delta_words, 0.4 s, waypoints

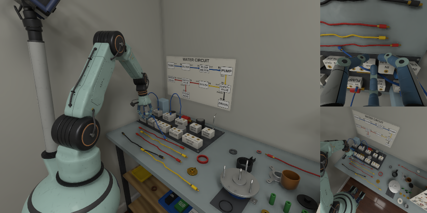R -115 472 1000, 6 100 -5, -25 6 97, 24, tips 0 -20 147, 17 10 146, -17 10 147. Base. Camera 590, -2 38 93, 100 5 0

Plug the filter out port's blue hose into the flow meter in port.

R right 11 down 10 near 43 tipnear 10 ccw 33 tipright 6 open 1t500500500i500500500m500500500
